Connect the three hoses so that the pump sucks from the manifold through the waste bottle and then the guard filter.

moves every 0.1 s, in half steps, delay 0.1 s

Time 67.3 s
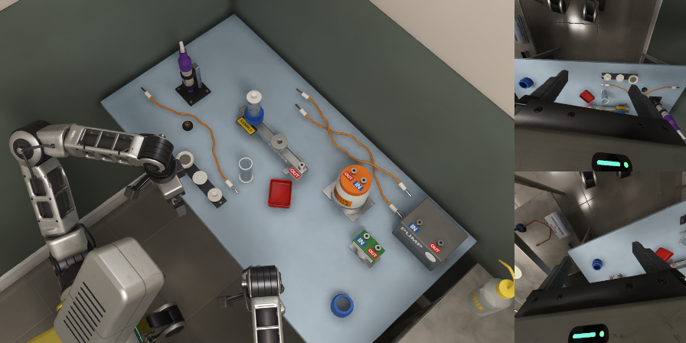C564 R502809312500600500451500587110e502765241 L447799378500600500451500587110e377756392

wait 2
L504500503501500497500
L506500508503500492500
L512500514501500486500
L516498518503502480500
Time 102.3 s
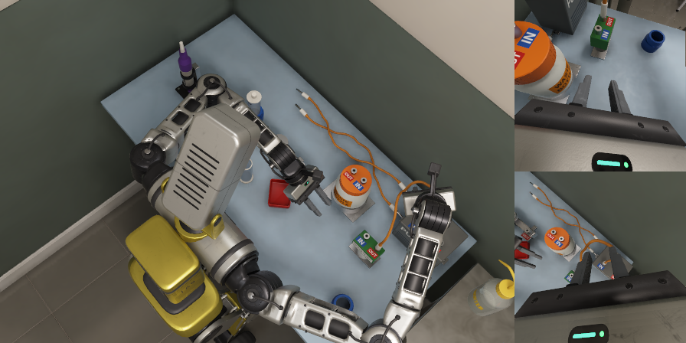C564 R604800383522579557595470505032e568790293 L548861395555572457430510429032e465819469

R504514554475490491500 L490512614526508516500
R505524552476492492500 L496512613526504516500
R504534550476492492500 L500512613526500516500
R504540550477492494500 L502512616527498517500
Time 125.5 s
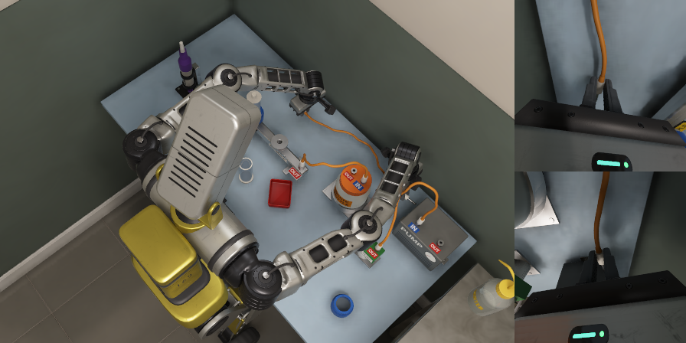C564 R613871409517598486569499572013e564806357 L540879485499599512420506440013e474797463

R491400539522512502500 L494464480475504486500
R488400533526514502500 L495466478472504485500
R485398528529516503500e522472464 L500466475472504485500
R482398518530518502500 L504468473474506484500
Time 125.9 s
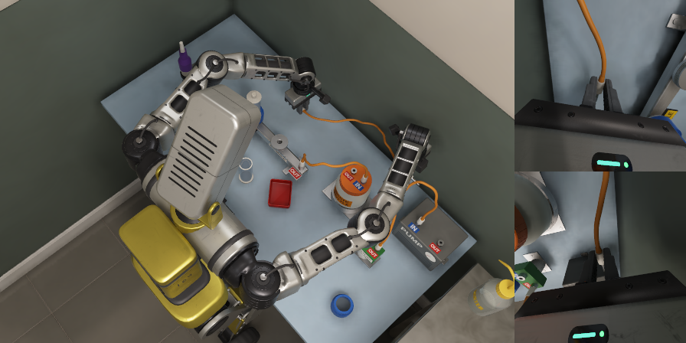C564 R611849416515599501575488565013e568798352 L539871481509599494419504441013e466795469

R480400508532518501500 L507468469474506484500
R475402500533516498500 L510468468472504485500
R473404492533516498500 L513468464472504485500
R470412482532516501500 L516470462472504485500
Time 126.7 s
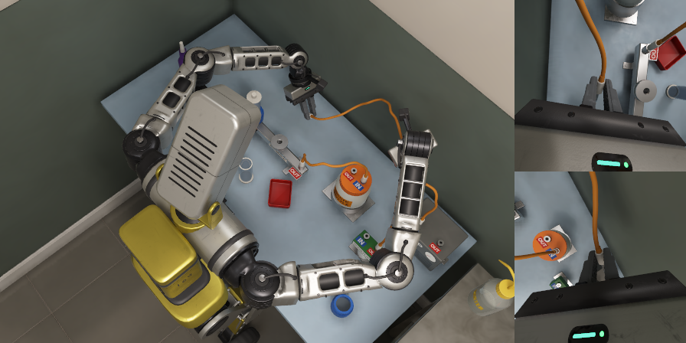C564 R599810411520588543588465532013e576794321 L545858465528585455416500446013e461798471

R463454447533514507500 L532468449475504486500
R461466444532512510500 L531468447475504486500
R463476443533512512500 L533468447475504486500
R467488441533512512500 L534468448475504486500
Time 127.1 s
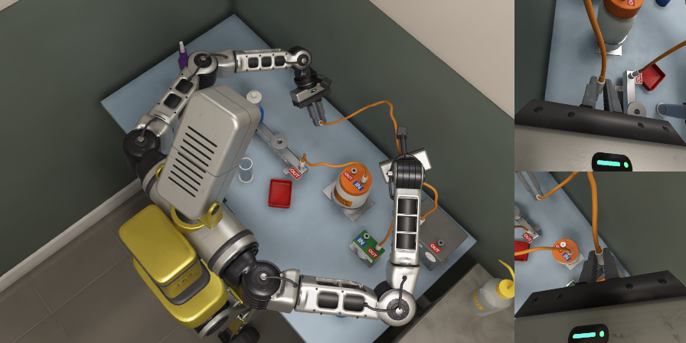C564 R591801400521576561592464514013e573797301 L552851454535572439414499449013e464801469

R468496440532512513500 L533468447477504487500
R471506441532514513500 L534468448477504487500
R475514443532514513500 L533468447477504487500
R478526446531512515500 L533468447477504487500
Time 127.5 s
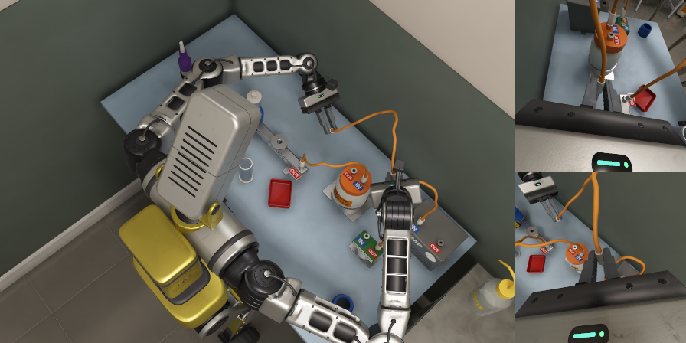C564 R585801387522562576596471496013e562797277 L559844443539556427412499452013e468805466

R481534447531512515500 L531468447477504487500
R487542450532514513500 L529470448476502488500
R492548455532516513500 L529470451477502487500
R497556461529514512500 L526472455480504488500
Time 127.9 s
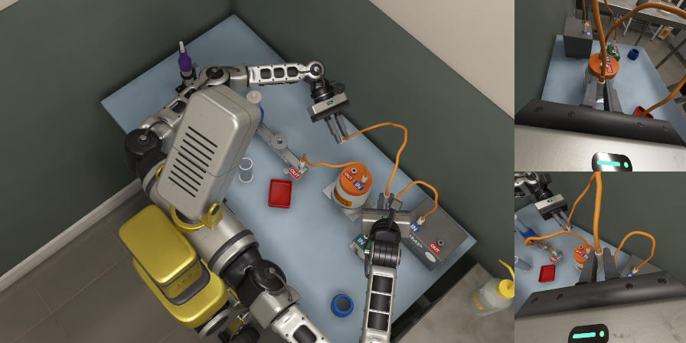C564 R581809376524546585597483481013e544783259 L565837432541539418411499455013e473809462

R500562466525512509500e465478480 L524474456481504490500
R504556473520512508500e481512485 L519480463485502492500
R503544485514508504500e488546486 L512488476490500494500
R501536493510504502500e494554489 L508492485494500497500
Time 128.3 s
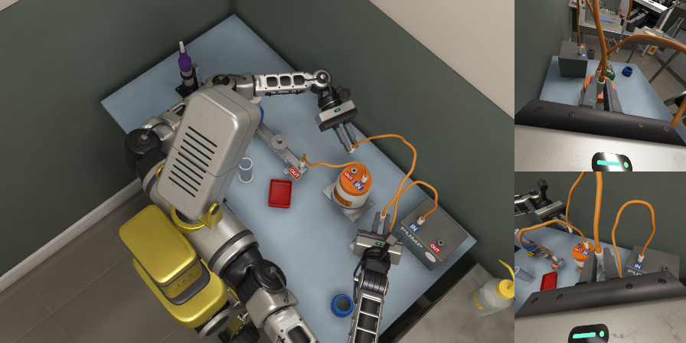C564 R581821369530533590595494471013e538785255 L570832423542526413410500457013e476812459

R502538495505504502500e494554492 L507496487495502498500e503500494
R502536495506504503500e493548495 L507492487495502496500e508498494
R503540494506504503500 L506494486495500496500
R504542495505504502500 L506494486495500498500
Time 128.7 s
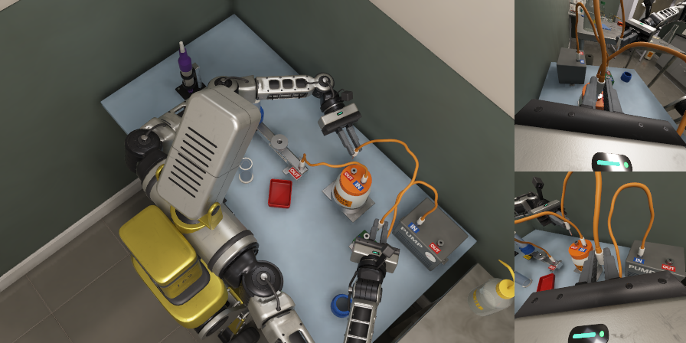C564 R581829368532528591595497468013e537795254 L571831421542522412410500457013e477812458

R504550498505502502500 L506498486495500498500
R504554503505502502500 L507498487
R498546505504500503500 L504498491497500499500
R497530506e514506509 L502500495
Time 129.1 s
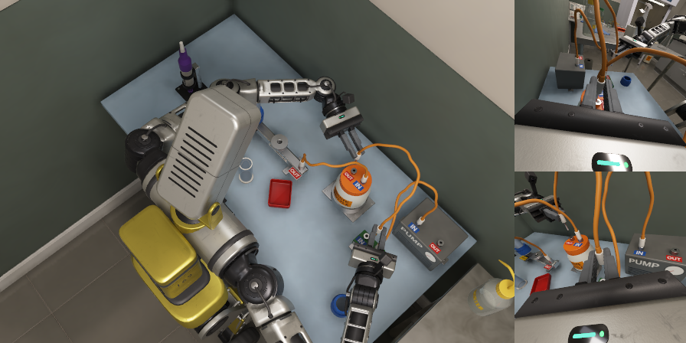C564 R583839368533525591594499466013e536806255 L573830418542519411410500457013e478813456

R500522504500500500500e525482509 L501502497
R506524503e528478510
R506524503e528478515 L501502497
R504520503500502500500 L501502497499502498500
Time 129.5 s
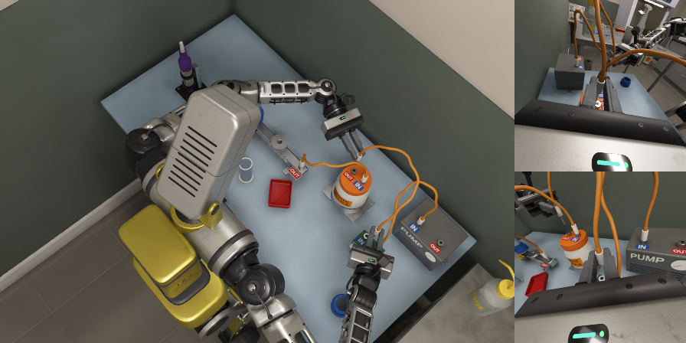C564 R583844369533524591594500466013e541802257 L573831417542518411410500457013e479813456

R502522504 L501502497
R502518504
R501508502
L500500500
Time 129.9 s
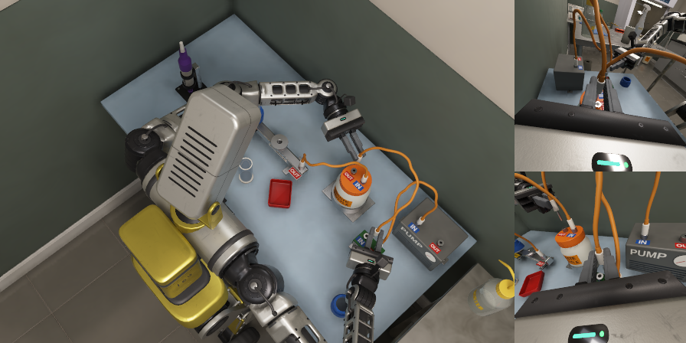C564 R583848370534525591594500465013e546798260 L573831417541517411409500458013e479813455

hold
hold
hold
R489506506 L496506493
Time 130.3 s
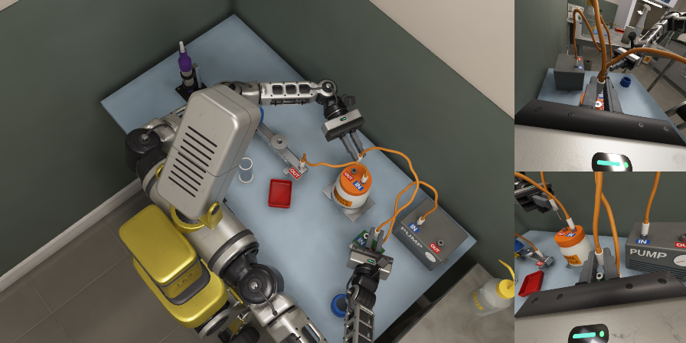C564 R583848369534525591594500465013e545799260 L573831417541517411409500458013e479813455

R481512512 L493512486
R481516512 L493516488
R486516507 L495514491
R493514504 L497512495
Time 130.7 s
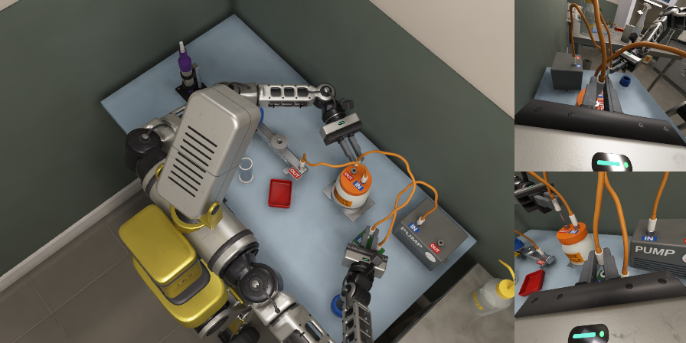C564 R580851372534525591594500465013e550796263 L572834414541517411409500458013e478815456

R496510502502498499500 L499510498
R498510501 L500510500
R502512499500500500500 L500512500
R502514499 L500512500
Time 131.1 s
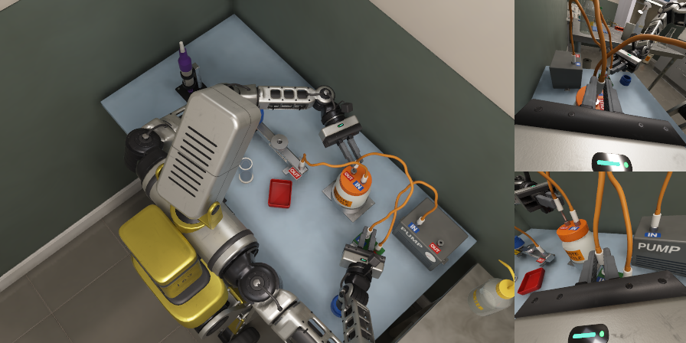C564 R579853372533524591594500466013e552796265 L572836414541517411409500458013e478816455

R500512500 L500512500
hold
L500502500
hold
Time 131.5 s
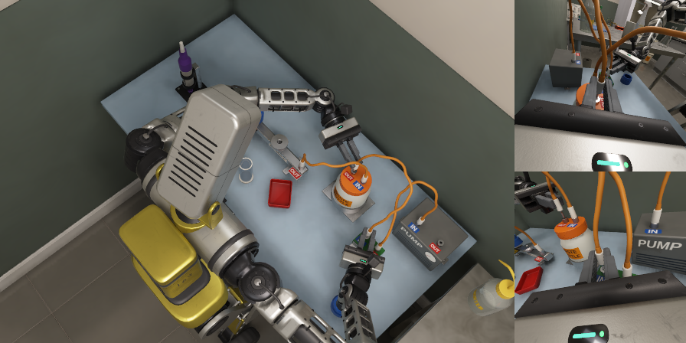C564 R580855372533524591594500466013e554795267 L572838414541517411409500458013e478817454

R500500500
hold
hold
hold
L498498501
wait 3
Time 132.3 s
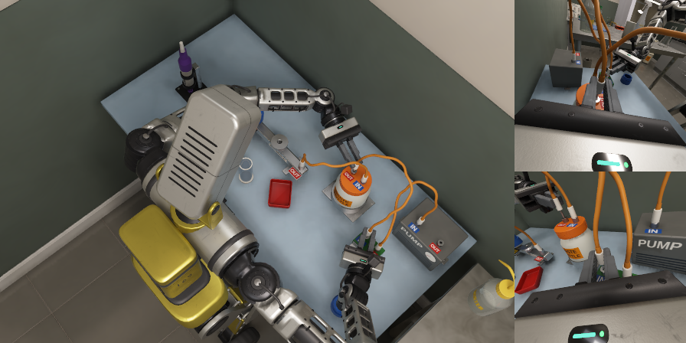C564 R580855372533524591594500466013e554795267 L572837414541517411409501458013e478817454

R500508500 L500508500
R500516500 L500518500
R500522500 L500524500501500502500
R500528500496500502500 L500528500
R500532500e511506517 L500532500
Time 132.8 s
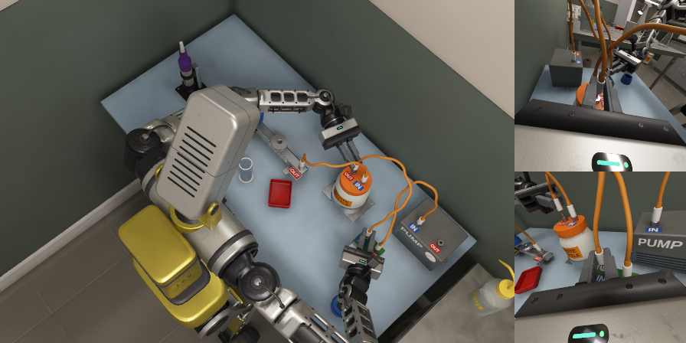C564 R580857372534523591594499466013e557795270 L572840414542517411409501458013e479818453

R502532499495500503500e509508513 L500534500505500504500
R502540499e513508516 L500542500
R502548499490500507500e514508518 L500548500508500507500
R502550499488500507500e513508516 L500554500509500509500
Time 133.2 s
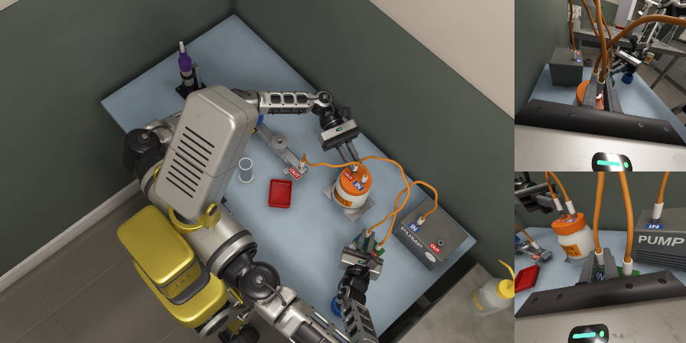C564 R579860372534522591594499465013e558796272 L572842414542516411409501458013e479819452

R502546499488500507500e509508513 L500548500509500509500
R502546499 L501546502
hold
hold
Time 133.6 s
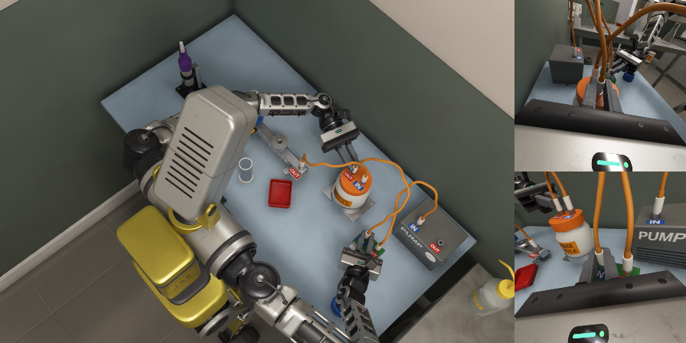C564 R580861372535522591594499465013e559797272 L572843414542517411410501457013e480819451

R502552499484498508500 L501552502511502508500
R502556499 L501556502512502510500
R502558499 L501558502
R502554499 L501556502
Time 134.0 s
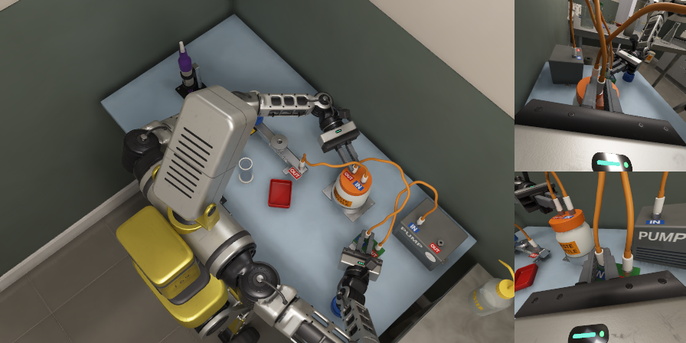C564 R580861372534522591594499465014e559797273 L572843414542517411409501458013e480819451

R501536497486498507500 L501540502509500509500
R501520497489498506500e490502489 L501524502505500506500
R501504497493500504500e482504482 L501510502503500505500
R501492497496500502500 L501498502499500503500
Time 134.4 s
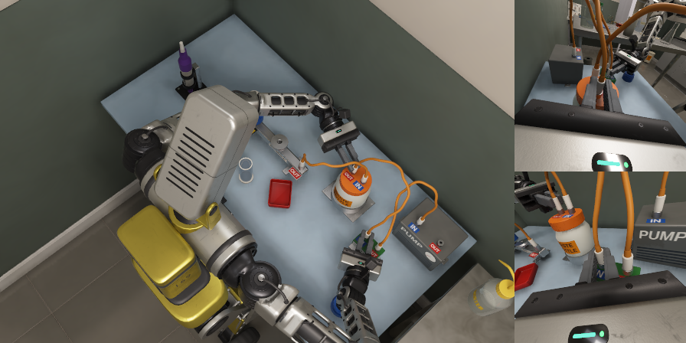C564 R580861372534523591594499466013e557798271 L572843414542517411409501458013e479820452

R501490497 L499494503
R499490498500500500500
hold
hold
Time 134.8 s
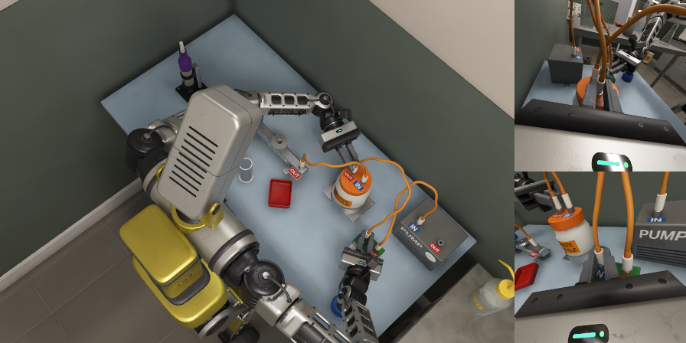C564 R580861372533525591594500466013e556798270 L572843414541517411409500458013e479820453

R500494500500500500515 L498496501500500500515
R499498498 L497498504
R492502480 L491500518
R487502462 L489494535
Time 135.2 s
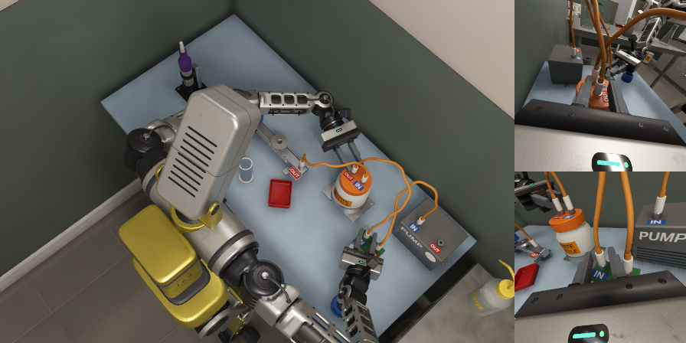C564 R579861372533524591594500466028e555797269 L571842414541517411409500458028e478819453

R476502442 L492466545
R471502432e454482456 L496440548
R482492426 L484424542
R492474434500500500504 L465422536500500500504
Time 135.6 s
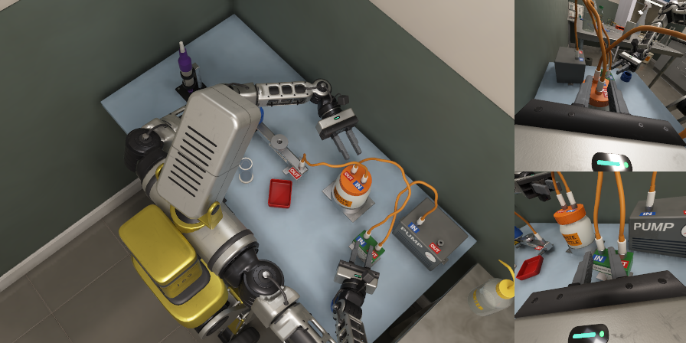C564 R575861359533525591594500466028e545793259 L570833424541517411409500458028e476813458

R496448454 L457440534
R491430475e441452470 L466460534
R486432487e451454480 L485474528
R484446490e459462486 L498478522
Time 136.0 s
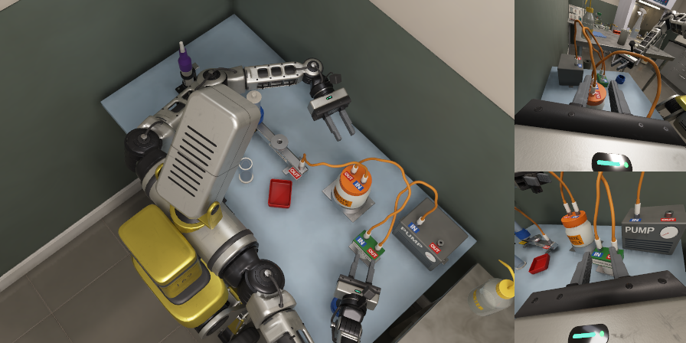C564 R573849350533525591594500465032e532784252 L562822431542518411409500458032e469810465

R486460491e469474492 L501480515
R491476491e479480495 L499484512
R495490496e490492498
Re497498499 L501498502
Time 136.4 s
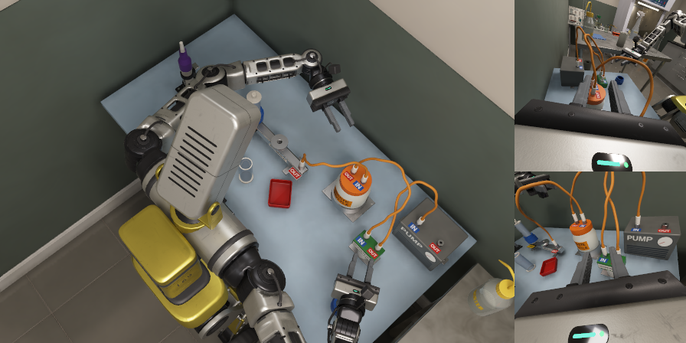C564 R570842348533525591594500465032e527780250 L562818434541517411409500458032e470808465

R500500500
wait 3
L500502500
R502502499
L500502500
hold
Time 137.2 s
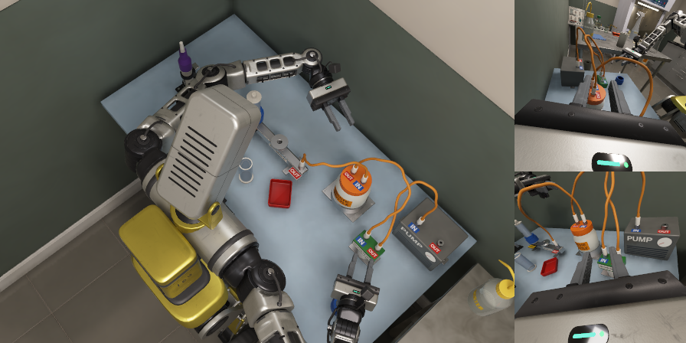C564 R571842348533525591594500465032e527780251 L562818434541517411409500458032e470808465

hold
hold
hold
hold
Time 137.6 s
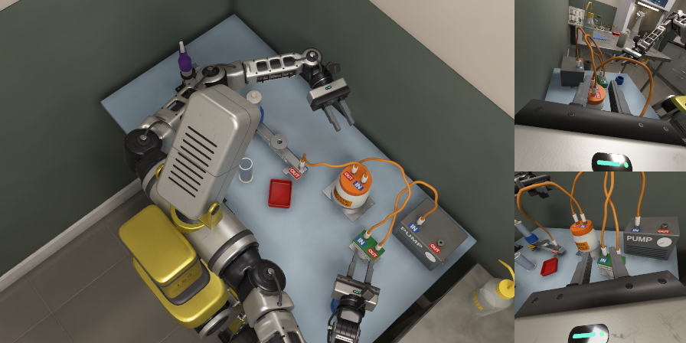C564 R571842348533525591594500466032e527780251 L562818434541517411409500458032e470808465

hold
hold
hold
hold
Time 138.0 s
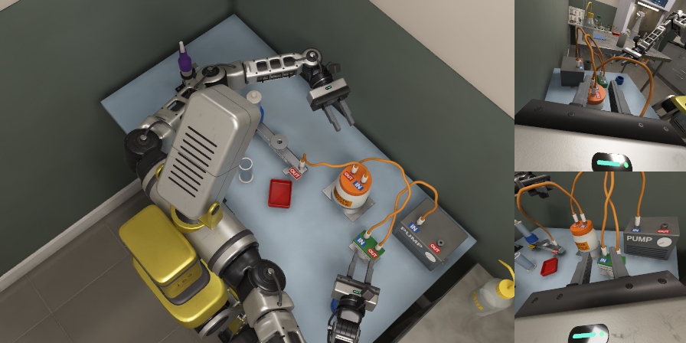C564 R571842348533525591594500466032e527780251 L562818434541517411409500458032e470808465

done
